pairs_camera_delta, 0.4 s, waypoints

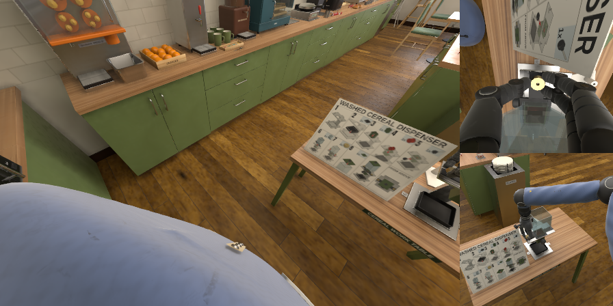R 803 60 549, 4 65 76, 74 -53 41, 18, tips 0 -21 176, 15 20 177, -15 19 177. Base. Camera 685, -1 -62 -78

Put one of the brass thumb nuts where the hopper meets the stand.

position x=-1 y=-1 z=+0 rotation rx=+0.1 ry=-0.1 rz=-0.1 grip=+39 thumb thumb_x=+0 thumb_y=-22 thumb_z=+0 index index_x=+0 index_y=+23 index_z=+1 middle middle_x=+0 middle_y=+27 middle_z=+1 | base forward=+0 left=+0 turn_left=+0.0
